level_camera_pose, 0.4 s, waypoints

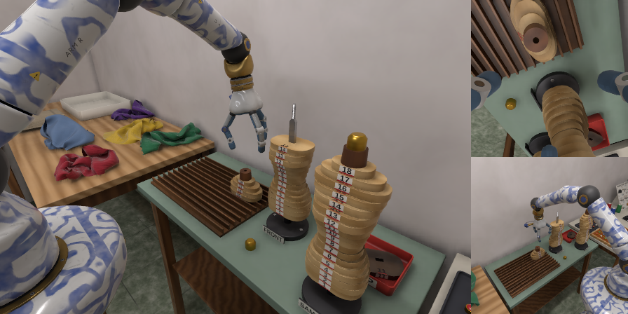R 35 302 704, 15 98 -9, 98 -16 -14, 97, tips 0 -57 146, 49 28 147, -49 28 147. Base. Camera 1275, -2 44 90, 100 4 0
R509575426515598491598484486097t500500500i500500500m500500500 B500500500

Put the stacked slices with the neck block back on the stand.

R505588433508600498594493533098m500501500
